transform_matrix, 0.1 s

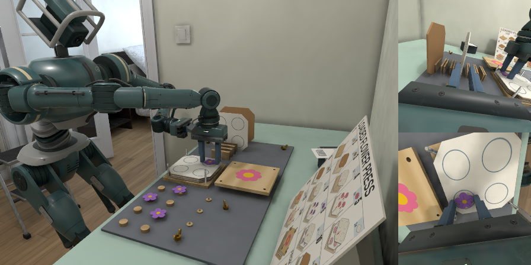R 590 26 810, 0 0 -100, -100 -1 0, 43. L 478 217 843, 100 -1 0, -1 -100 1, 19. Base. Camera 959 -818 1232, -41 85 -33, 91 42 -4
right matrix: 0.005 -1.000 -0.003 0.590 -1.000 -0.005 -0.001 0.026 0.001 0.003 -1.000 0.810; gripper: 0.043
left matrix: -0.002 -0.012 1.000 0.478 0.007 -1.000 -0.012 0.217 1.000 0.007 0.002 0.843; gripper: 0.019
base: 0.000 0.000 0.000

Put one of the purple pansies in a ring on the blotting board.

right matrix: 0.004 -1.000 -0.001 0.590 -1.000 -0.004 0.001 0.025 -0.001 0.001 -1.000 0.810; gripper: 0.058
left matrix: -0.001 -0.012 1.000 0.478 0.007 -1.000 -0.012 0.216 1.000 0.007 0.002 0.843
